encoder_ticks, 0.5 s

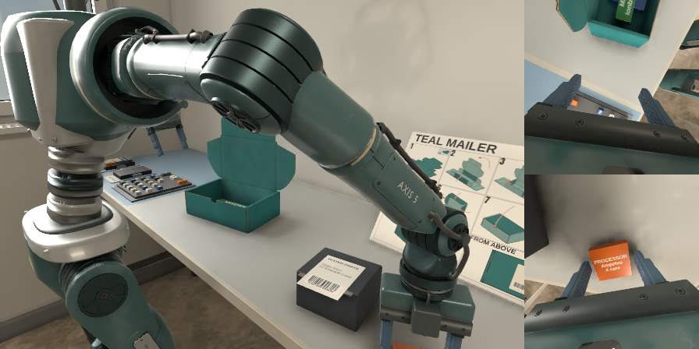R joints 83 96 -123 85 95 -51 -43, 250 -614 20, -1 -1 -100, 49 -87 0, 71. L joints 106 87 -119 131 95 -61 -36, 330 272 177, 10 -36 -93, -97 -24 -1, 96. Torso joints 472. Base. Camera -170 -772 422, 62 73 -29, 76 -65 -2
2993,3145,648,3015,3124,1472,1561,71,3255,3039,692,3535,3126,1354,1633,96,472,0,0,2048

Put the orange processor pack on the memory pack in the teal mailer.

2997,3156,663,3026,3113,1454,1566,54,3255,3040,692,3535,3126,1354,1632,96,472,0,0,2048
